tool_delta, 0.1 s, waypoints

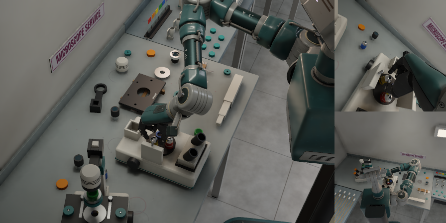R 14 1080 889, 2 100 1, -92 1 39, 16, tips 15 25 124, 15 69 125, 6 43 73, -10 40 66, -22 40 58. Base. Camera 1186, 4 73 68, 100 -5 0

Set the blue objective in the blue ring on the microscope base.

R503508462500500499504t500497500i500503500m500500501r500500500l501499501 B500499500
